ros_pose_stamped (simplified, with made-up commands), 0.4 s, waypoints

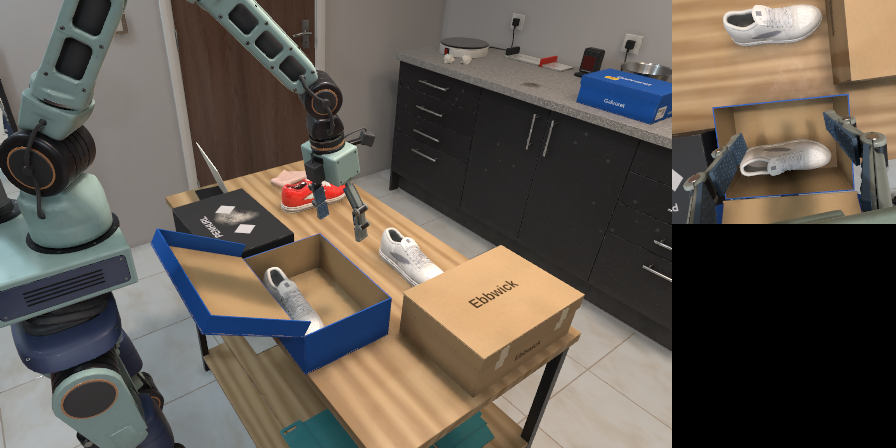R 494 -165 231, 19 1 -98, 14 -99 2, 104. Base. Camera 5 -856 762, 48 70 -53, 83 -56 2
pose: {position: {x: 0.4937, y: -0.1655, z: 0.2310}, orientation: {x: 0.993, y: 0.072, z: 0.098, w: 0.001}}
gripper: {position: 0.1040}
base: {forward: 0.0000, left: 0.0000, turn_left: 0.000}

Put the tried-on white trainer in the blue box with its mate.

pose: {position: {x: 0.5661, y: -0.1410, z: 0.2108}, orientation: {x: 0.974, y: -0.181, z: 0.133, w: 0.038}}
base: {forward: -0.0002, left: 0.0000, turn_left: 0.000}
